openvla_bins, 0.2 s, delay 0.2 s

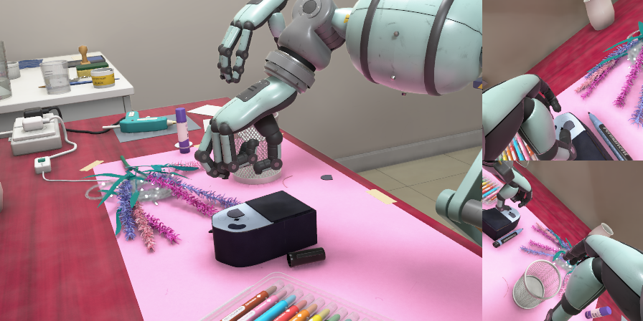R 36 -157 911, 7 94 34, -82 25 -52, 96, tips 15 -12 123, 21 106 124, 4 106 125, -13 107 122. L 2 24 689, 4 95 32, 95 -14 29, 19, tips 17 -23 107, 17 -70 108, 6 -43 73, -10 -40 65. Camera 350, -7 -94 -34

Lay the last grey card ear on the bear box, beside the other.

128 128 128 128 128 128 255 128 128 128 128 128 128 128 128 128 128 128 128 148 117 155 129 141 134 50 128 128 128 128 128 128 128 128 128 128 128 129
